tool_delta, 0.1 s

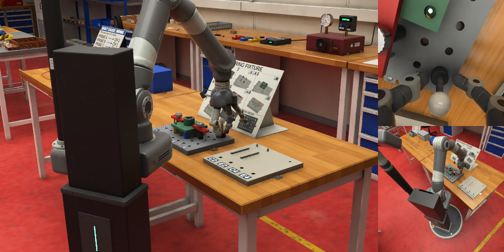R 120 623 1797, 1 100 1, 61 -1 79, 34, tips 0 -30 176, 30 123 159, 0 28 178, -30 124 157. Base. Camera 674, -1 32 95, 100 3 0

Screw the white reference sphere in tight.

R501499500501500445499t500500500i500502498m500499500r500500500 B500500500
